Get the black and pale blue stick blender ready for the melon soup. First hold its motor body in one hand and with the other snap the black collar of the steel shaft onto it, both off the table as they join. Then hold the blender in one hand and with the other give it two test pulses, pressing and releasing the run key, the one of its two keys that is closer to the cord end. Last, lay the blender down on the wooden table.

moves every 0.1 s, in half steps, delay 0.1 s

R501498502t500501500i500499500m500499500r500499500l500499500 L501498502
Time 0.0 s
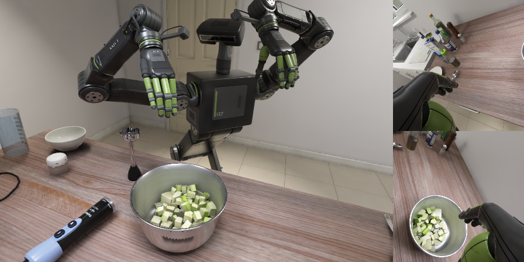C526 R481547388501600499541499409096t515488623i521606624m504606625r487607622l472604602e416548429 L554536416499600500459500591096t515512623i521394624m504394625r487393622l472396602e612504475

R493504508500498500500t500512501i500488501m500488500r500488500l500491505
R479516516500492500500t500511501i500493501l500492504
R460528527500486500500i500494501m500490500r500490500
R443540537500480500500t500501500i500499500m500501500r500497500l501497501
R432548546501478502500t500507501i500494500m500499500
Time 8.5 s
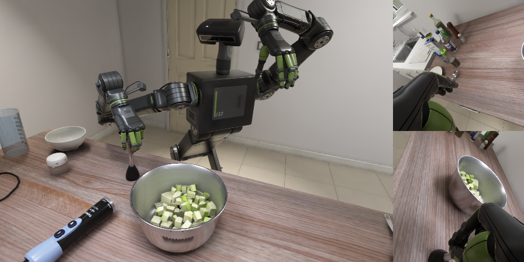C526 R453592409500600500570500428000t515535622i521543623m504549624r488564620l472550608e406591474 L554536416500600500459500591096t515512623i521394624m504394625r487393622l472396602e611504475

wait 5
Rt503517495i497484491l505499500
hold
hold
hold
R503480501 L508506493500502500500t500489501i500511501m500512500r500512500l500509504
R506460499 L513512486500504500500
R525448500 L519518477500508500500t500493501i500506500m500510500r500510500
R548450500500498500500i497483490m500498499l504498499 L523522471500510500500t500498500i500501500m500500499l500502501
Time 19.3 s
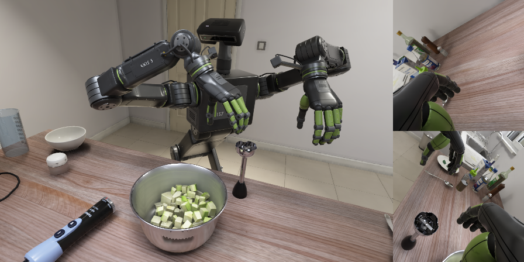C526 R522557383512599496582488445078t515500625i521593625m504593625r488594622l472595607e431549411 L575563384500600500493500600078t515500624i521407626m504407625r488406622l472405607e628528463

R523478468490508471500
R523474464488508467500
R524470461486508467500
R521464460484508463500
R518458460483508462500
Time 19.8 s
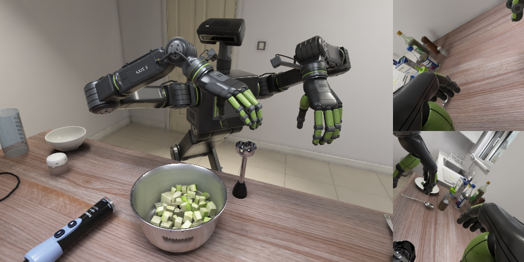C526 R530550372538591484571460442078t515500625i521593625m504593625r488594622l472595607e429553412 L575563384500600500493500600078t515500624i521407626m504407625r488406622l472405607e628528463

R512452461481506458500e490530503
R506448462478504457500
R501446465476504458500
R496442472473502458500
R489442481471498457500
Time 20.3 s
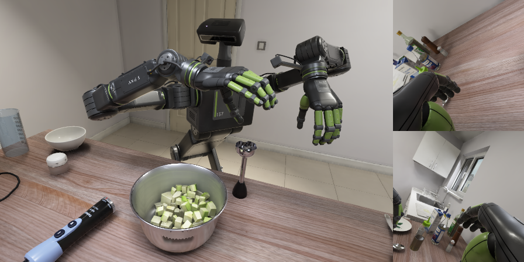C526 R533536361568566467547427450078t515500625i521593625m504593625r488594622l472595607e426559414 L575563384500600500493500600078t515500624i521407626m504407625r488406622l472405607e628528463

R483442491469496458500
R478444501468494461500
R476448514466490464500
R474454527462486469500
R472458539457482474500
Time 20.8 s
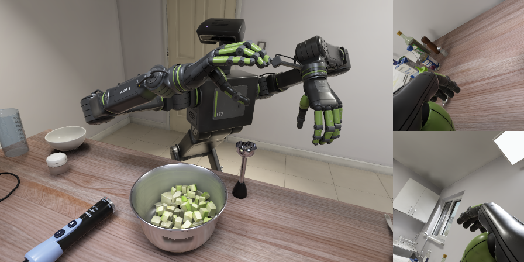C526 R527520360587526459518404478078t515500625i521593625m504593625r488594622l472595607e422566418 L575563384500600500493500600078t515500624i521407626m504407625r488406622l472405607e628528463

R473464550456482484500
R480472550460486498500e487494514
R483482539464492509500e491494512
R478494522469496515500e489496513
R467508507476498518500e487496517
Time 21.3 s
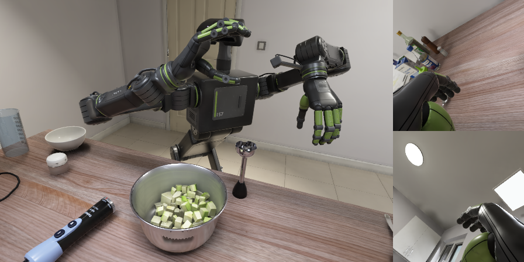C526 R521513371593507464514402515078t515500625i521593625m504593625r488594622l472595607e418565422 L575563384500600500493500600078t515500624i521407626m504407625r488406622l472405607e628528463

R461522497482500524500e484498521 L501498502
R460532491485502530500
R459542484489506534500
R456550479496508537500
R451556475501512538500
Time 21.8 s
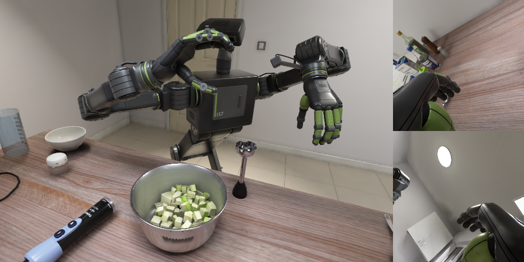C526 R510522368588525460538412528078t515500625i521593625m504593625r488594622l472595607e414564428 L575563384500600500493500600078t515500624i521407626m504407625r488406622l472405607e628528463

R444560470507516540500
R437562467511520540500
R429562464515522538500
R423562466516526537500
R418560466520530535500
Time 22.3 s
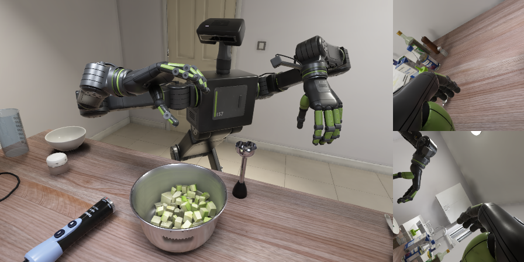C526 R492540358566557451570429512078t515500625i521593625m504593625r488594622l472595607e411564434 L575563384500600500493500600078t515500624i521407626m504407625r488406622l472405607e628528463

R416556470521530532500
R412552472521532529500
R413546476522534527500
R413542481520534523500
R416538486518532520500
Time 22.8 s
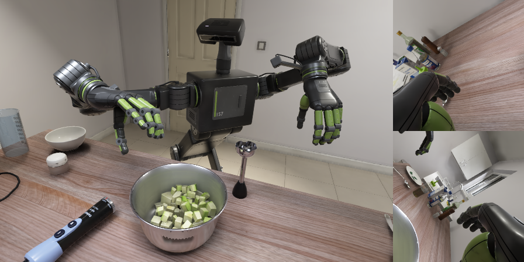C526 R468556349532580450584451476078t515500625i521593625m504593625r488594622l472595607e409564439 L575563384500600500493500600078t515500624i521407626m504407625r488406622l472405607e629528463

R422532492517532518500e494504513
R426526496516530516500e496506509 Le496494500
R435522498514528513500e497506506
R444516499510524510500
R453516502509520508500
